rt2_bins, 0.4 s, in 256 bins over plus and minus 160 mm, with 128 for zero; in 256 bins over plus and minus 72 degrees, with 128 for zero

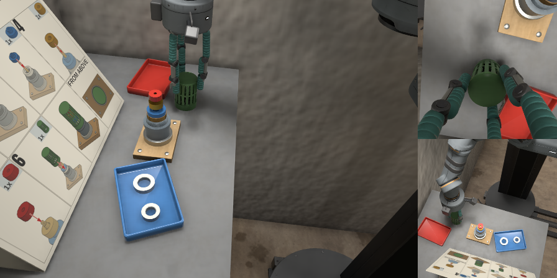R 519 -255 69, 0 0 -100, 57 82 0, 52. Base. Camera 438 352 485, 2 -71 -70, -99 -9 7

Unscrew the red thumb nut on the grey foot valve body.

0 128 128 128 128 128 128 131 128 128 128
